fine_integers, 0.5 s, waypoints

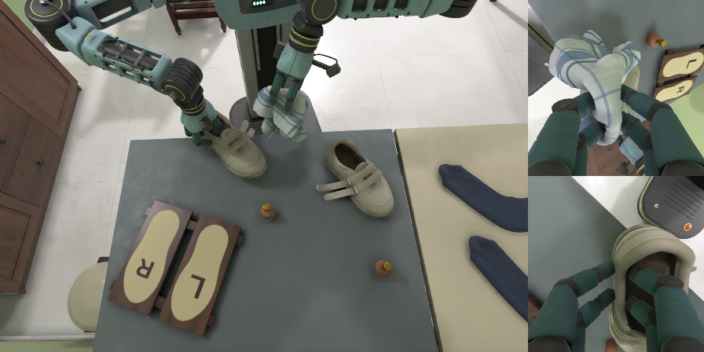R 360 -264 88, 1 0 -100, -48 88 0, 0, tips 19 -6 130, 19 10 131, -19 7 131, -19 -8 130. L 399 -62 218, 23 -37 -90, 78 -49 40, 0, tips 18 5 132, 19 -9 132, -19 -7 133, -19 7 132. Base. Camera 818 -168 795, -39 4 -92, 23 97 -6
36001,-26413,8781,-7827,30360,-44,0,1878,-638,12993,1857,962,13058,-1857,671,13084,-1857,-755,13034,39866,-6199,21797,23812,12548,505,0,1844,513,13242,1857,-912,13225,-1857,-718,13257,-1857,680,13247,0,0,0

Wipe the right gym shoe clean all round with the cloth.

33599,-27353,5954,-2424,31327,82,0,1859,1789,11422,1857,-2760,10373,-1857,-2763,10339,-1857,2775,10345,30384,-14725,14634,20616,14914,-1640,0,1857,-2546,11157,1857,3238,10043,-1857,3270,10032,-1857,-3279,10029,2,-5,0
